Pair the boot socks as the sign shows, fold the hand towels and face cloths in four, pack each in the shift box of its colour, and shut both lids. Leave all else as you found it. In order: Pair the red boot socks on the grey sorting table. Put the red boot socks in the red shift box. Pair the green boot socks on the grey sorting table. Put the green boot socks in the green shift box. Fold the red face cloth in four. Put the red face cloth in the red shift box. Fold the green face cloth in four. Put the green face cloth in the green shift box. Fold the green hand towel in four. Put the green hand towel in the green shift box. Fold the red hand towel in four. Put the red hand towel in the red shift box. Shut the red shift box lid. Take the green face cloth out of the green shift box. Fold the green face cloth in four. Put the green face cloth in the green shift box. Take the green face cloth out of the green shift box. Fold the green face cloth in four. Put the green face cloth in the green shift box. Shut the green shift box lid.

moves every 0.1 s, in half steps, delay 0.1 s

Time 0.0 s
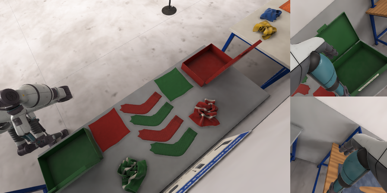C565 R234678172500600499541499409119t521487652i530630654m506630655e130685166 L322695291500600500460500592119t521514652i530370654m506370654e314736374

hold
B500501500
B500504502
B500508503
B500513505
B500517506
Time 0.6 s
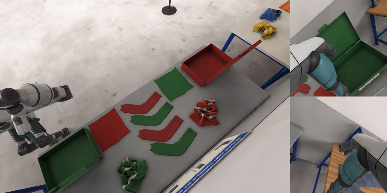C565 R237678173500600499541499409119t521487652i530630654m506630655e134685168 L324694293500600500459500591119t521514652i530370654m506370654e316736376

B500521508
B500524509
B500527511
B499529512
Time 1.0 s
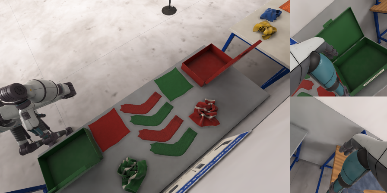C565 R249678179500600499544499410119t521487652i530630654m506630655e148685171 L334695301500600500457500590119t521514652i530370654m506370654e324736385

B499532513
B500535513
B500536514
B499537514
